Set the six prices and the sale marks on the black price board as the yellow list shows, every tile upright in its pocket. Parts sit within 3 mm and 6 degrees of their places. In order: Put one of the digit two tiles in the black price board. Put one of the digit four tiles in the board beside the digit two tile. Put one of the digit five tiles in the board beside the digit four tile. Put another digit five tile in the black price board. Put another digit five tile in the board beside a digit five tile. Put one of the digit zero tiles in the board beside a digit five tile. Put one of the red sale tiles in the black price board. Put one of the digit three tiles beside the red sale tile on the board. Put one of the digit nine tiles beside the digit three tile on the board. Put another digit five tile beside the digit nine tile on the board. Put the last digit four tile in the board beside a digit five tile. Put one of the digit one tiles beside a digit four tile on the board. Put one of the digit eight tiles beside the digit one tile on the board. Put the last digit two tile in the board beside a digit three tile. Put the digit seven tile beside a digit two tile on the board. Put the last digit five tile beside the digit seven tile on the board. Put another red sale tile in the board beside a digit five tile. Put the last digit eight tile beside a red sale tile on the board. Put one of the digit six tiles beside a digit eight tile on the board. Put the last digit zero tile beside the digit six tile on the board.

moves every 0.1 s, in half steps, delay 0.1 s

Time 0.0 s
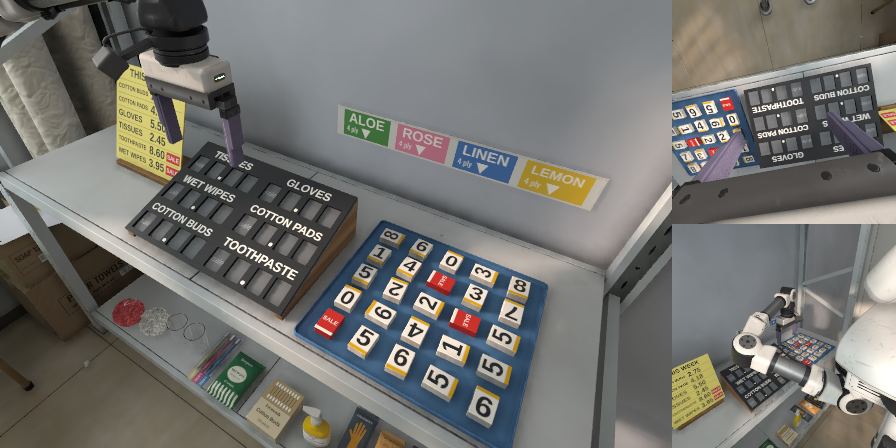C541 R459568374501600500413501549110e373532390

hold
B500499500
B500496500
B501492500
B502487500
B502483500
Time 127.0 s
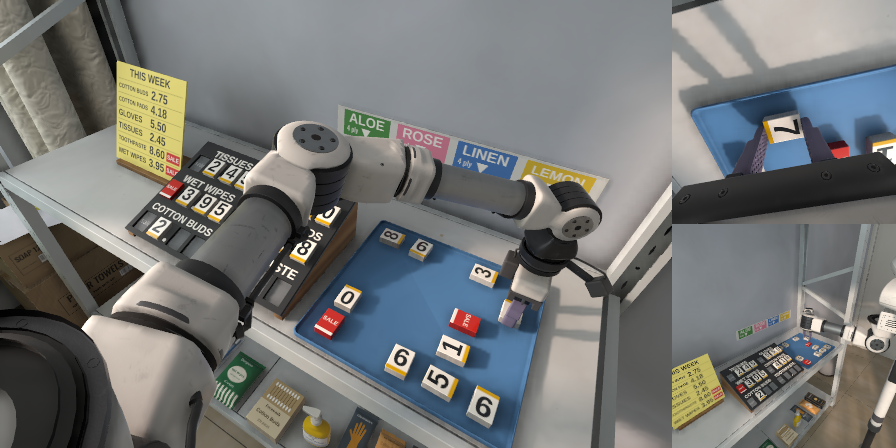C541 R586636356500600500451500413045e498559349

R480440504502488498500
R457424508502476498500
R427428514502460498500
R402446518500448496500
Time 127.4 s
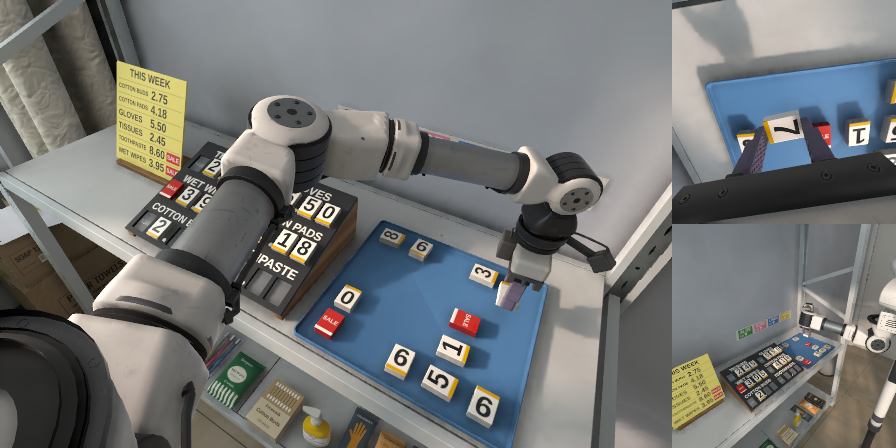C541 R577622358501600502467502406045e488549351

R388462521500440496500
R384474522500436496500
R384482522502436494500
R382486522501436494500e379480484
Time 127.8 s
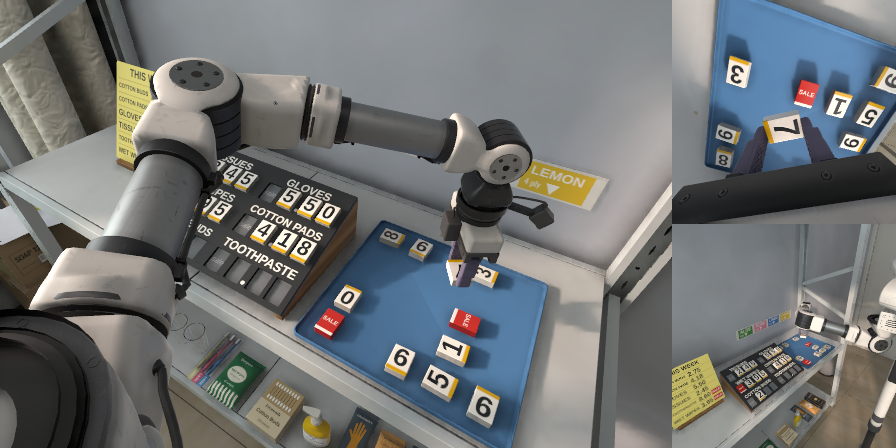C541 R553615362505600504512504401045e462542351

R382490522501436494500
R384494522501436494500
R386496523499436492500
R386496523499436492500
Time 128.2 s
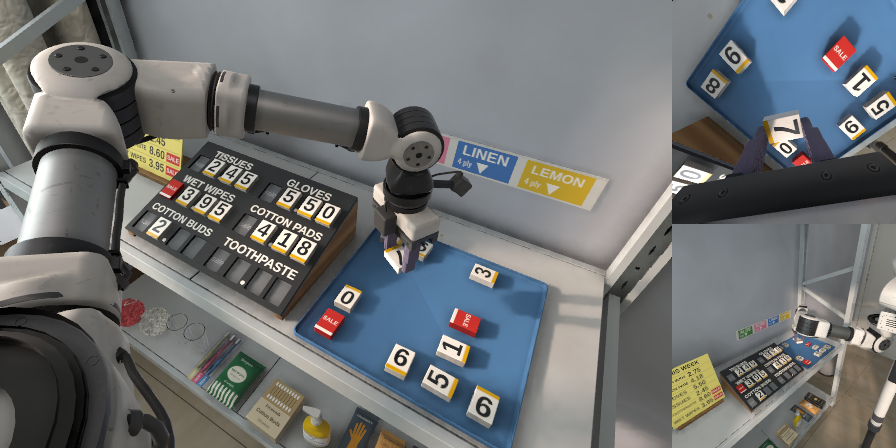C541 R528613368508599507556502417045e437538345

R384498522499438492500
R384500524499438492500
R384502524497436490500
R384502522497436490500
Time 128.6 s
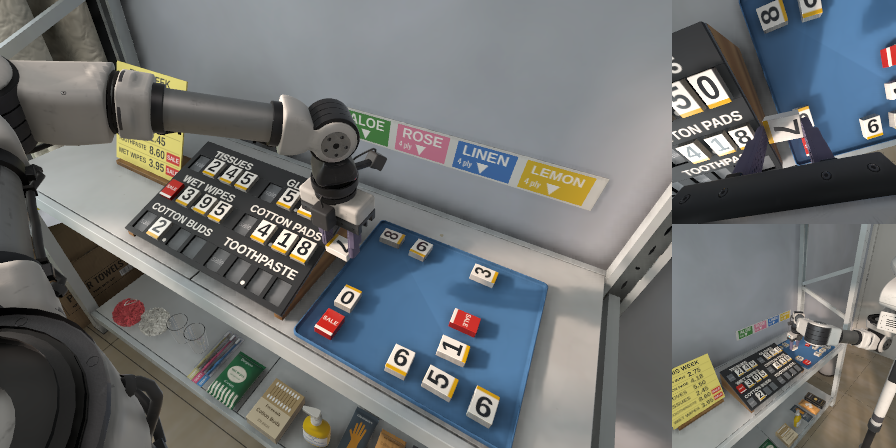C541 R503613373511599510587495452045e416536332

R384504522497436490500
R384504524497436490500
R386506525497438490500
R386508525497438490500
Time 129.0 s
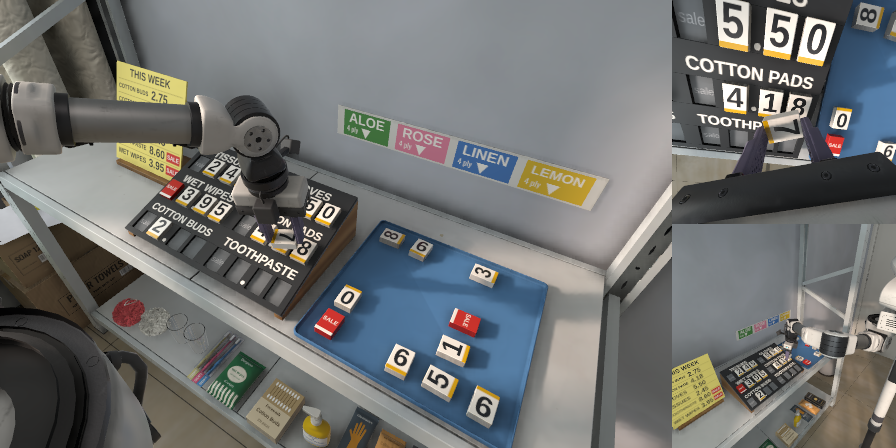C541 R478614378513598513599487497045e400537317

R386508523495438488500e449518434
R386508525495438488500
R386512525495438488500
R386514525493438485500
